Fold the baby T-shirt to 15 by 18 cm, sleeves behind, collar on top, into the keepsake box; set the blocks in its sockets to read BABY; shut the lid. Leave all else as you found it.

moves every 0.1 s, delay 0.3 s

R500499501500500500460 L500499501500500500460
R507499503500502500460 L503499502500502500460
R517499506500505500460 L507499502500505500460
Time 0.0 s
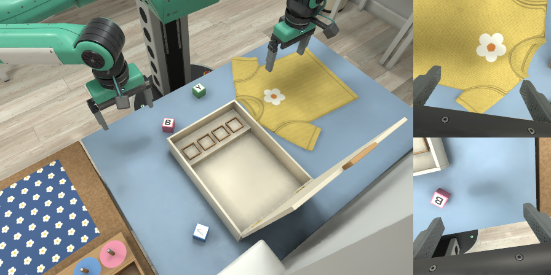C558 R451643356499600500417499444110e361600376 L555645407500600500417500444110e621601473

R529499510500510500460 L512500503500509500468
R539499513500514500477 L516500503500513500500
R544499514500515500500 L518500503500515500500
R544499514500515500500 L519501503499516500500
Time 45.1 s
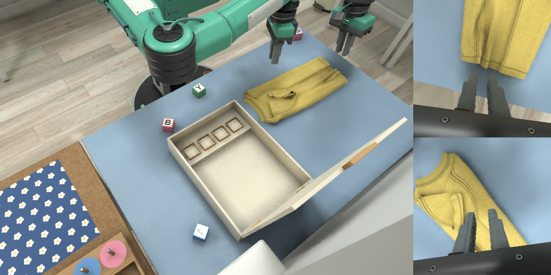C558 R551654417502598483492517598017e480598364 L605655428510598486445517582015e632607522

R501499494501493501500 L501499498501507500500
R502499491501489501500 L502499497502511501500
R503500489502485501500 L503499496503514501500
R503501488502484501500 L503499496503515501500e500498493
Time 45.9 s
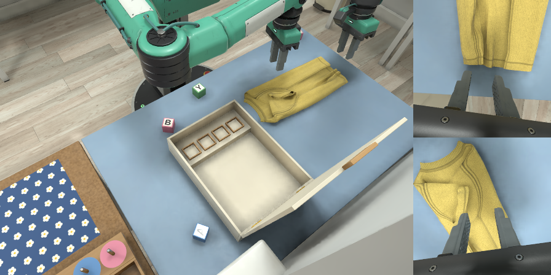C558 R553654412503599486469514594034e477599362 L607655426505599488464513592030e632607521

R503502489501484502500 L502499497503515501500
R502502490501484501500 L501499497503515501500
R502503490502484501500 L502498497503515501500
R502503490502484501500 L502498497503516501500
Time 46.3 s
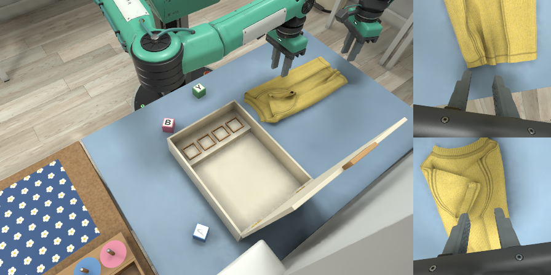C558 R554656407503599490446510584034e475601361 L609656424500600493486507599030e632606518

R502504491502484501500 L501499496503515501500
R502504492502484501500 L501499497503515501500
R501504492502484501500 L501499498503515501500
R501504492502484502500 L501499498503515502500
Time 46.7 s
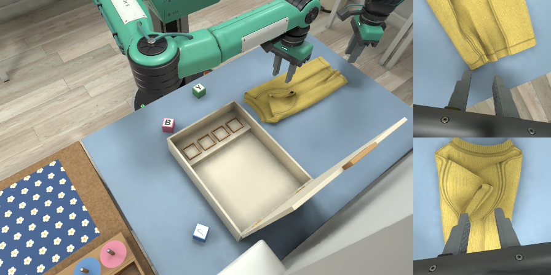C558 R556657402503600494427507568034e473602360 L610655422497600498510503599030e632607515

R501504492502484502500 L501499497503515501500
R501504492502484501500 L502499497503515501500e499497489
R500505492502484501500 L501498498503515501500
R500505492501486501500 L500498498502516502500
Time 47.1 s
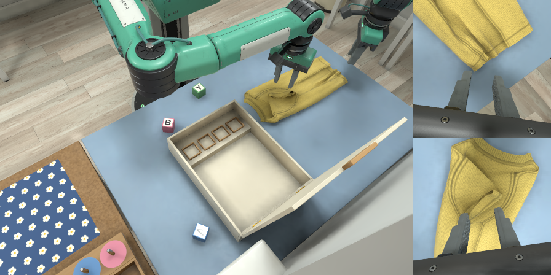C558 R557660398502600498412503548034e472604359 L611655421495600503532499595030e632607511

R501505492500489500500 L500500497500516502500
R501506492500490500500 L501502497500516502500
R501508492500490500500 L500503496500516502500
R501509493500491499500 L499503496500516502500
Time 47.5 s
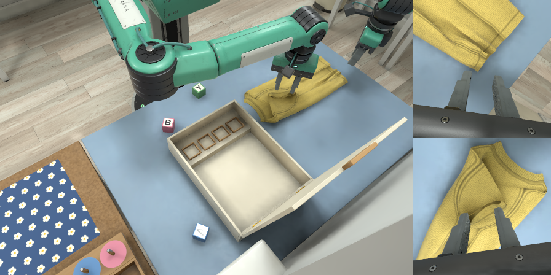C558 R558662395500600500403499526034e471605359 L612655420494599509554496584030e632606507

R500510494500491499500 L499504497500516502500
R500512496500491500500 L499505498499515502500
R500515498499492500500 L498506498499513501500
R499516502 L498506499500508501500
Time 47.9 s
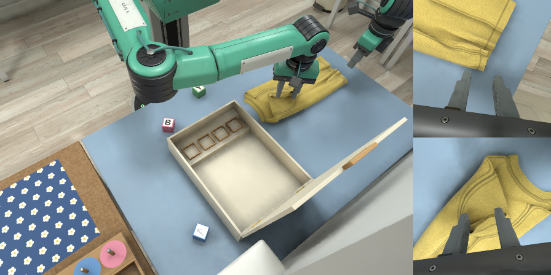C558 R559666391500600500401500511034e471607359 L613657418493599510573498568030e631607505

R498514505 L498505500
R498508504 L498502500
L498500500
Le500497499
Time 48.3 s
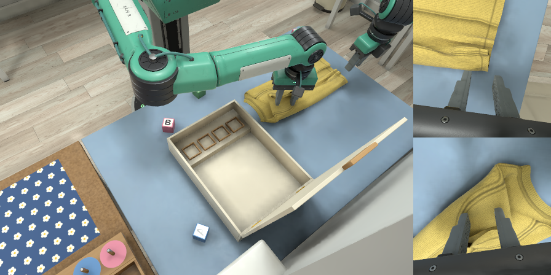C558 R559672390500600500400500500034e471611359 L613660417492599511585501553030e631609503

hold
hold
R499499503
R499499505
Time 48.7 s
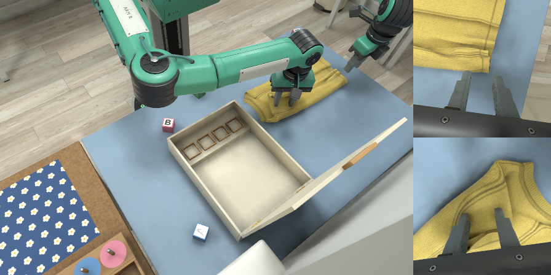C558 R559675391500600500400500500034e471612359 L612661417492599512585501553030e631609503

R499500508
R499500510
R499500511501499500500
R499499510
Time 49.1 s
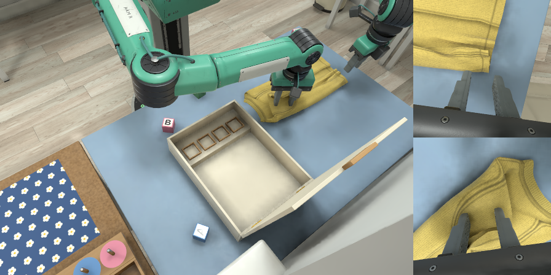C558 R559675392500600500400500500034e472612360 L612661417492599511585501553030e631608503

R499499511
R499499511
R499500511
R499500510
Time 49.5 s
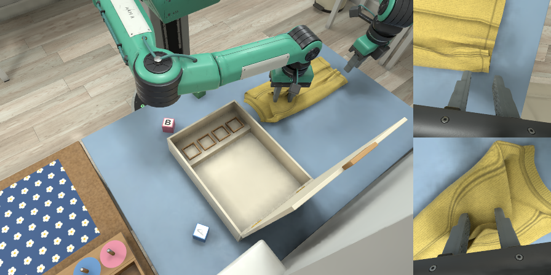C558 R559675396500600501400500499034e473612360 L612661417492599511585501553030e631608503

R499499510
R499499511
R499499512
R498499512
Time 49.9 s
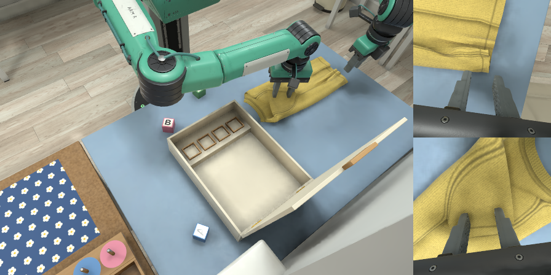C558 R559675401500600501400500499034e475613361 L612661417492599511585501553030e631608503

R498499511
R499499511
R499498510
R499498510
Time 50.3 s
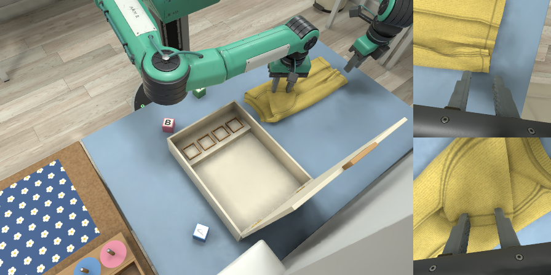C558 R559675406500600501400500499034e477613362 L612661417492599511585501553030e631608503

R500498509
R500497508500499500500
R500494507500497500500
R500492506500497500500
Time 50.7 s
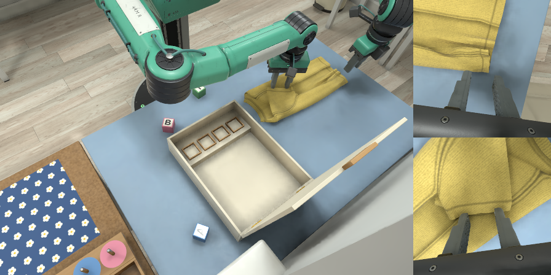C558 R559675411500600501400500499034e478613363 L612661417492599511585501553030e631608503

R500490505500497500500
R501489505500497499500
R501490504500498499500
R500493503500499500500
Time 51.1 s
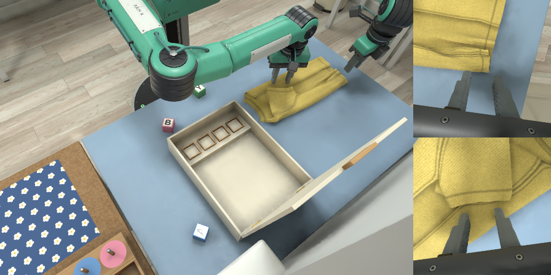C558 R560673414500600501400500496034e480612364 L612661417492599511585501553030e631608503

R499496501
hold
hold
hold
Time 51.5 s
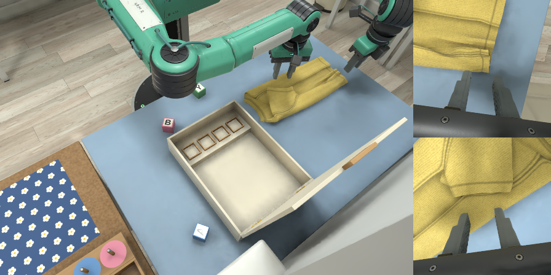C558 R560669416500600501400500493034e481610365 L612661417492599511585501553030e631608503

R504496504499497500496 L499499501
R510494508498495499500 L499500501
R517492513498493499500 L499501501
R521492515497491498500 L498502500
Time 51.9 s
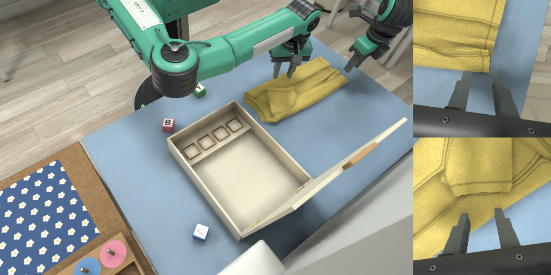C558 R560669416500600500400500492034e481610365 L612661417492599511585501553030e631608503

R522493516497490498500 L498503500500501499500
R522495516497490498500 L498503500
R523496516496490498500 L498504500
R523497515497490498500 L498504500
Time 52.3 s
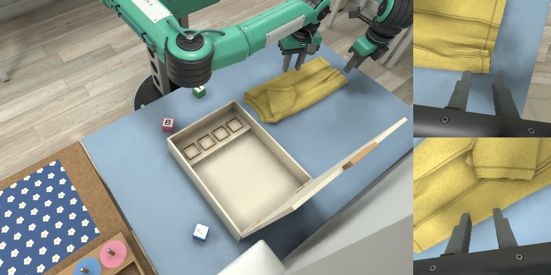C558 R569666421502600497402501480030e489607370 L612662417492599511585501553030e631609503

R522499515497490498500 L498504500
R522500515497491499500 L498504500
R522502515498492499500 L498505500
R522505515498493499500 L498506500
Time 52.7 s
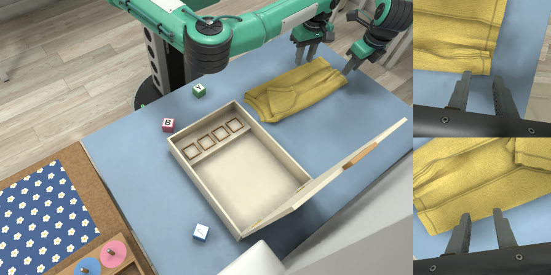C558 R580665428505600492406502465030e499605378 L612664417493599512585500552030e631609503

R522508514498493499500 L498507499
R522510514499493499500 L498508499
R517509511499495500500 L498506500
R512506508499496500500 L498504500
